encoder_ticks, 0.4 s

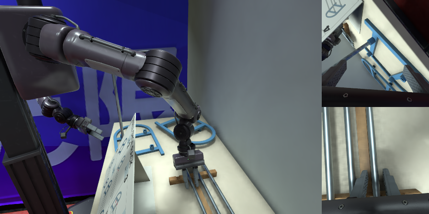R joints 69 50 -114 79 -65 -21 56, 399 -420 25, -11 -36 -93, -92 38 -4, 28. L joints -40 47 -55 119 25 2 55, 185 25 100, 62 -61 -49, 13 69 -71, 110. Torso joints 804. Base. Camera 47 -797 579, 48 78 -40, 84 -54 -5
2829,2622,753,2947,1310,1809,2689,28,1591,2577,1425,3402,2328,2068,2669,110,804,0,0,2048

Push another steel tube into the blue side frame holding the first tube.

2829,2623,754,2947,1311,1810,2688,0,1591,2577,1425,3402,2328,2068,2669,110,804,0,0,2048
